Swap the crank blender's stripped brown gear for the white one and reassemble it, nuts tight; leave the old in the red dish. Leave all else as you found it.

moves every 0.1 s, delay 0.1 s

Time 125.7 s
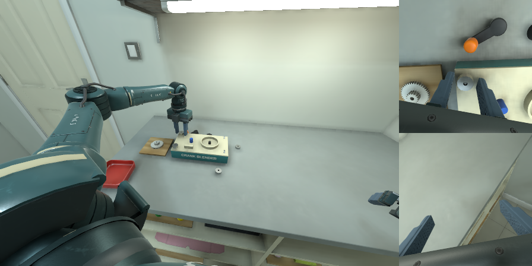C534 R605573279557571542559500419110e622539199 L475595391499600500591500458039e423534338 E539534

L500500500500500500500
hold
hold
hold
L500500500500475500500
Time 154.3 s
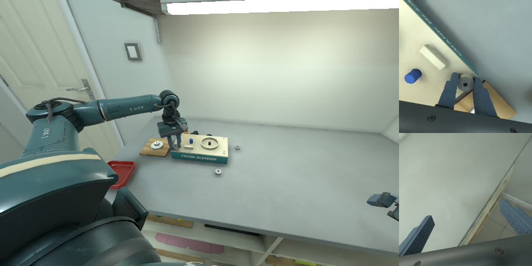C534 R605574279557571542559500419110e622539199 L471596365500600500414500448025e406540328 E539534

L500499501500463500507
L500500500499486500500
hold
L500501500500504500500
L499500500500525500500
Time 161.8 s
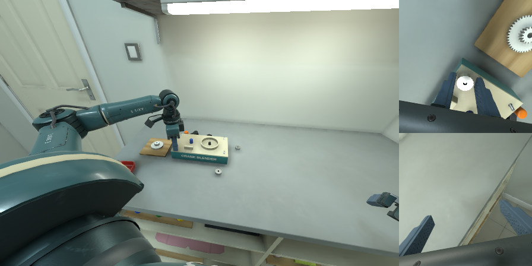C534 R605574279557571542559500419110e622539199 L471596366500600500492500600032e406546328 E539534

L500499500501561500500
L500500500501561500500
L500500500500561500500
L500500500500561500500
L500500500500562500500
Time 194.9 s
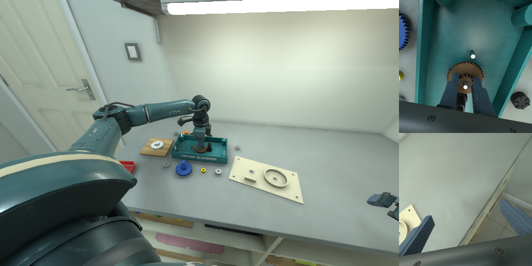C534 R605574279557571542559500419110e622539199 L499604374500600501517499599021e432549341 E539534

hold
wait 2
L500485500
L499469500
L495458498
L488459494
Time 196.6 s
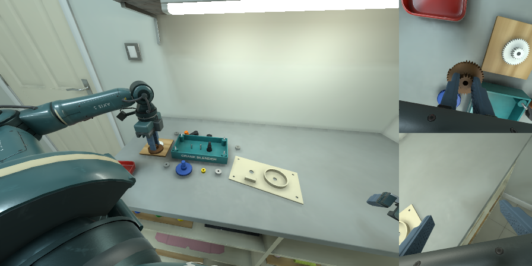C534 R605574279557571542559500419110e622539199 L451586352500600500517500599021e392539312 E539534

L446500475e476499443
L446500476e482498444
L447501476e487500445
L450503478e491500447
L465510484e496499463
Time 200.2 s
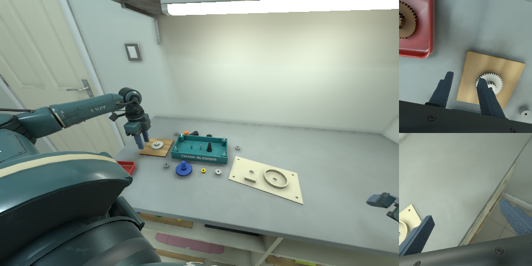C534 R605575279557571542559500419110e622540199 L437595371500600500517501599041e390540309 E539534

L519500530
L510500516
L503500506
hold
hold
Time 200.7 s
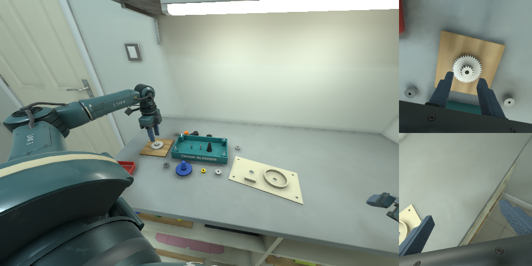C534 R605575279557571542559500419110e622540199 L444595382500600500517500599041e400542322 E539534

L500512501
L501523503
L501525502
L500519501
L500511500
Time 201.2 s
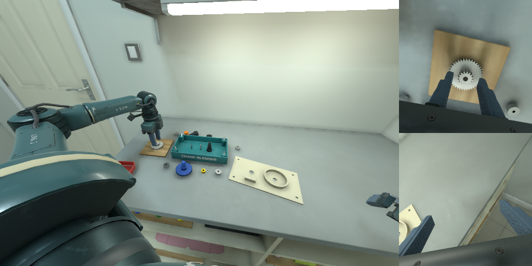C534 R605575279557571542559500419110e622540199 L445603382500600500517500599041e400542322 E539534

hold
hold
L500500500500500500460
hold
hold
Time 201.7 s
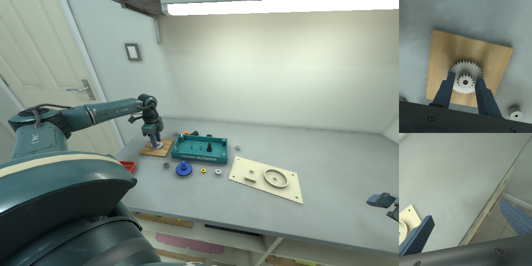C534 R605575279557571542559500419110e622540199 L445605383500600500517500599030e400543322 E539534

hold
hold
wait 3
L500484500
L501468499
L508459498
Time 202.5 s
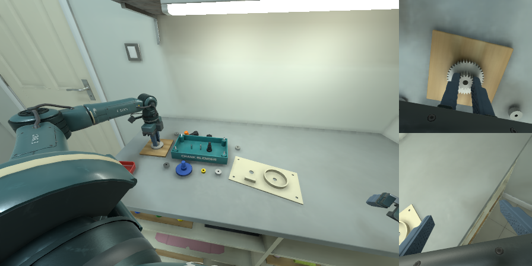C534 R605575279557571542559500419110e622540199 L445603383500600500517500599021e400542322 E539534

L517460497
L534473496
L548487494
Re499500500 L557496492e527499523
Re499500500 L560499492e531497523
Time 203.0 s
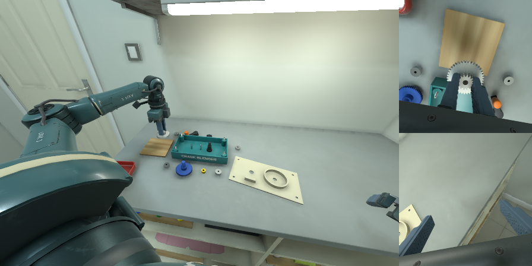C534 R605575279557571542559500419110e622540199 L458586381500600500517500599021e406542327 E539534

L562500491
L559501492
L547503493499501499500
L531505495
L515504498
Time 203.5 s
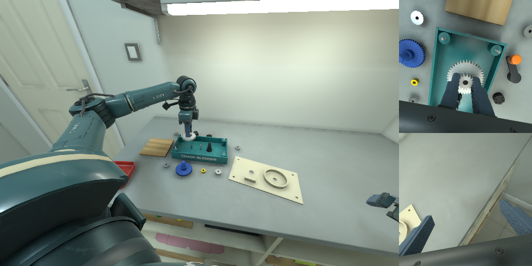C534 R605575279557571542559500419110e622540199 L486586377499600500517500599021e424541339 E539534

hold
hold
hold
L511500498
L521501496
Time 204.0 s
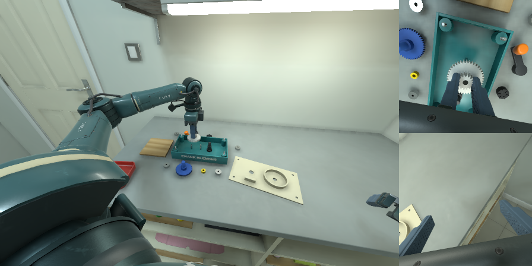C534 R605575279557571542559500419110e622540199 L492588376500600500518500598021e426542340 E539534

L521506496
L513512498
L505517499500499500500
L502518500
L500512500
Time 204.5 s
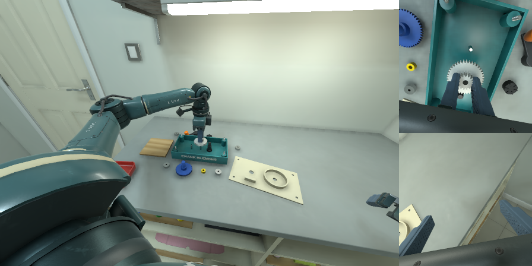C534 R605575279557571542559500419110e622540199 L499593374500600500517500599021e432543342 E539534

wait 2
L500500500
hold
L500501500
L500502500
L500504500
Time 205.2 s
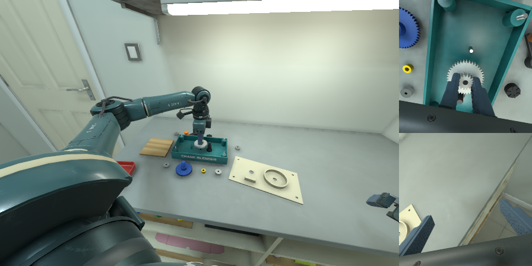C534 R605575279557571542559500419110e622540199 L499596374500600500517500599021e432545342 E539534

L500505500
L500505500
L500505500
L500506500
L500506500
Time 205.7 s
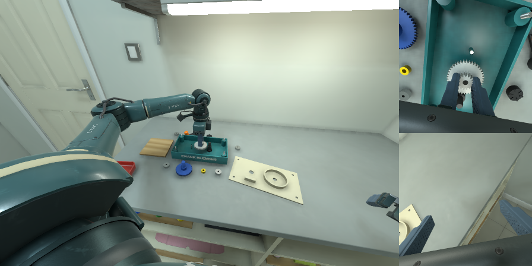C534 R605575279557571542559500419110e622540199 L499598374500600500517500599021e432545342 E539534

L500506500
L500505500
L500506500
L500506500
L500506500
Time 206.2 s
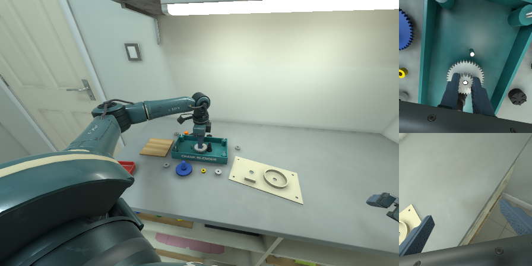C534 R605575279557571542559500419110e622540199 L499601374500600500517500599021e432546342 E539534

L500505500
L500505500
L500505500
L500504500
hold
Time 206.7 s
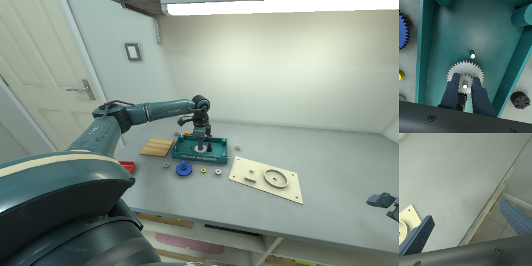C534 R605575279557571542559500419110e622540199 L499604374500600500517500599021e432547342 E539534

L500502500500500500500
hold
L500502500500500500517
L500501500
L500500500
hold
L500496500
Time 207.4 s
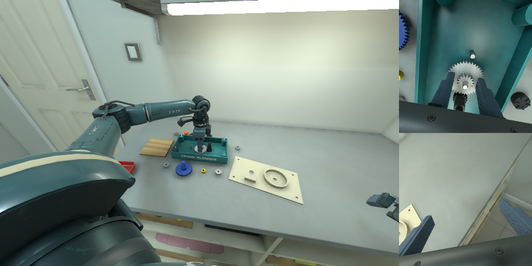C534 R605575279557571542559500419110e622540199 L499604374500600500517500599037e432547341 E539534

L500483500
L499468498500500500495e497486500
L495461491
L489464481
L480477465
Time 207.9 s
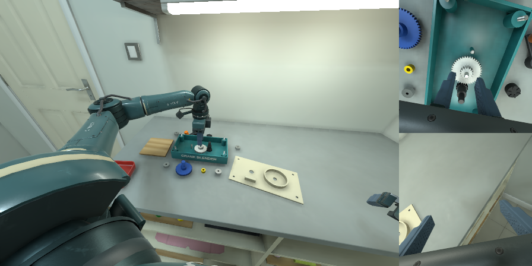C534 R605574279557571542559500419110e622539199 L498592373500600500517500599033e430542341 E539534

L472492453
L468500446
L470503447
L479509461
L488515479
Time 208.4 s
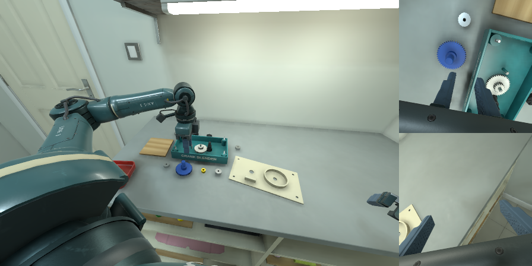C534 R605574279557571542559500419110e622539199 L486586352500600501517499599033e412541332 E539534

L495513492
hold
hold
hold
L501513500
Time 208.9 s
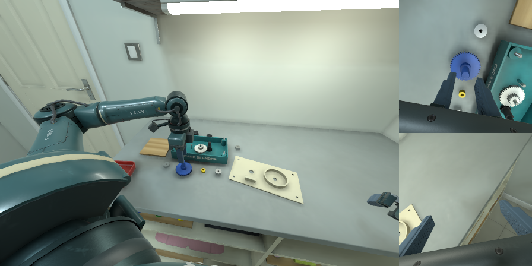C534 R605574279557571542559500419110e622539199 L482591344500600500517500599033e408542329 E539534

L501525500
L500526500
L500519500
L500511500
hold
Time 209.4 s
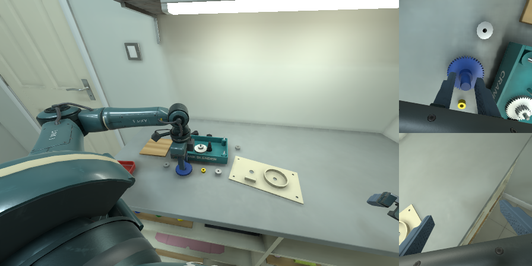C534 R605574279557571542559500419110e622539199 L482600344500600500517500599033e408544329 E539534

hold
L499499500500500500467
hold
L500500500
hold
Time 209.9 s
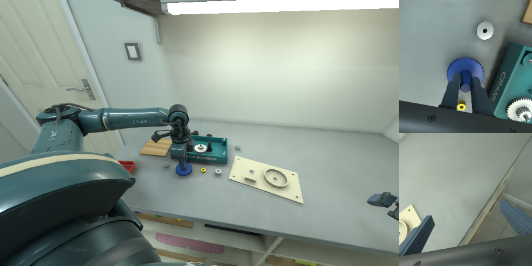C534 R605574279557571542559500419110e622539199 L482601344500600500517500599019e408544329 E539534

hold
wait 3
L500487500
L500473500
L500461502
L500458506
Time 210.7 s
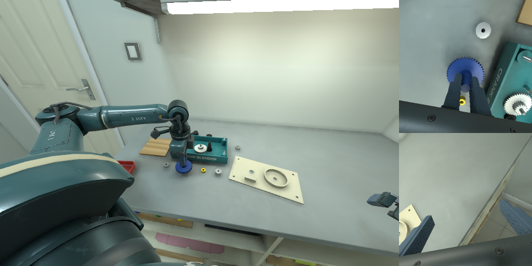C534 R605574279557571542559500419110e622539199 L482596344500600500517500599015e408543329 E539534

L499464517
L498475529e507494505
L497488542e511496507
L496496550e512498508
L496500553e514499509
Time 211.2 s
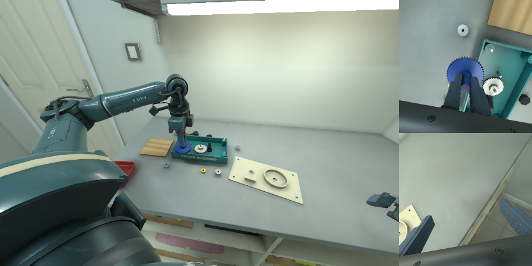C534 R605575279557571542559500419110e622540199 L481581356500600500517500599015e411541332 E539534

L496501550
L498506537
L499511521
L499509509
hold
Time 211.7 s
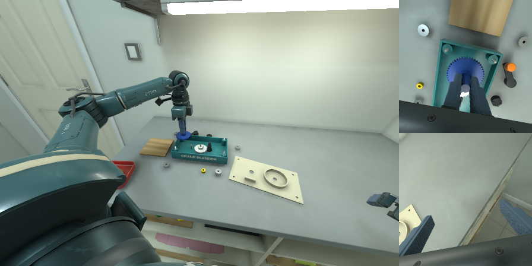C534 R605574279557571542559500419110e622539199 L480582377500600499517501599015e418540336 E539534

hold
hold
L510502498
L519503497
L522506496
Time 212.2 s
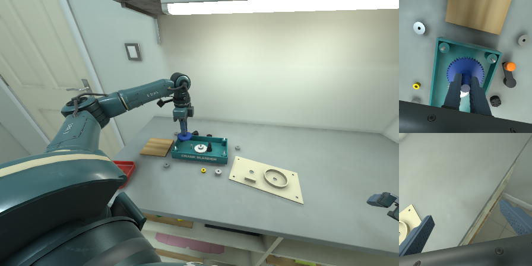C534 R605574279557571542559500419110e622539199 L482584377500600500517500599015e419541336 E539534

L518508497
L511512498
L504515500
L500511500
hold
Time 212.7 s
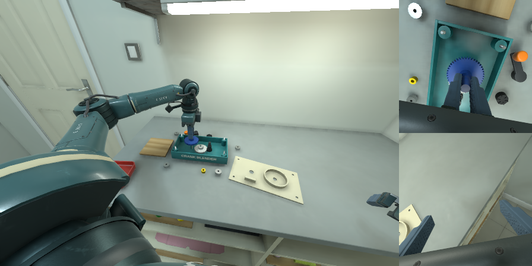C534 R605574279557571542559500419110e622539199 L488590376500600500517500599015e424542339 E539534

hold
hold
L500501500
L500502500
L500503500
L500504500
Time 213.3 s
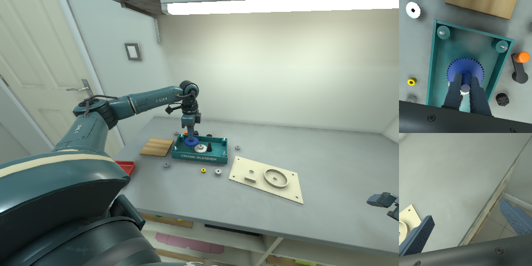C534 R605574279557571542559500419110e622539199 L488590376500600500517500599015e424543339 E539534

L500505500
L500506499
L500505500
L500505500
L500505500
